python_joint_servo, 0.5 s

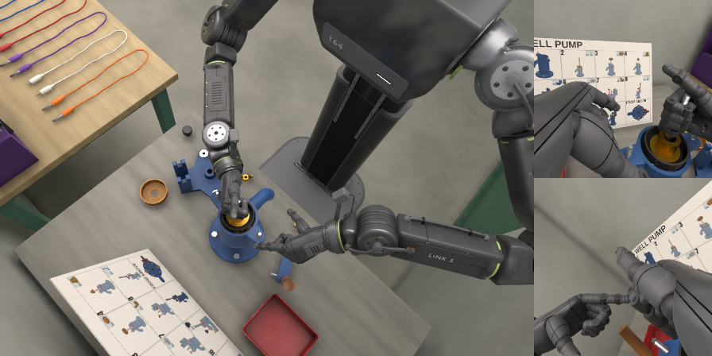R joints 13 29 -46 102 130 -15 -10, 439 45 281, -14 99 3, 99 14 2, 0, tips 55 80 66, 19 39 46, 4 37 43, -11 36 41, -24 32 46. L joints 34 61 -64 127 28 -32 95, 433 84 269, -1 -74 -67, -100 1 0, 61, tips 13 11 103, 13 -89 104, 5 -36 62, -8 -33 56, -18 -33 50. Torso joints 816. Base. Camera 616 144 962, -34 -20 -92, -68 73 9
right.servo_j([0.226, 0.511, -0.809, 1.783, 2.264, -0.262, -0.170])
right.gripper.move(0.000)
right.move_thumb(0.055, 0.080, 0.066)
right.move_index(0.019, 0.039, 0.046)
right.move_middle(0.004, 0.037, 0.043)
right.move_ring(-0.011, 0.036, 0.041)
right.move_little(-0.024, 0.032, 0.046)
left.servo_j([0.594, 1.064, -1.125, 2.220, 0.481, -0.550, 1.651])
left.gripper.move(0.061)
left.move_thumb(0.013, 0.011, 0.103)
left.move_index(0.013, -0.089, 0.104)
left.move_middle(0.005, -0.036, 0.062)
left.move_ring(-0.008, -0.033, 0.056)
left.move_little(-0.018, -0.033, 0.050)
torso.move(0.816)
base.move(0.000, 0.000, 0.000)

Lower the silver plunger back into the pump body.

right.servo_j([0.228, 0.519, -0.830, 1.773, 2.271, -0.247, -0.175])
right.move_thumb(0.054, 0.080, 0.067)
right.move_index(0.020, 0.041, 0.046)
right.move_middle(0.004, 0.039, 0.043)
right.move_ring(-0.011, 0.037, 0.040)
right.move_little(-0.024, 0.032, 0.045)
left.servo_j([0.592, 1.064, -1.125, 2.221, 0.479, -0.551, 1.653])
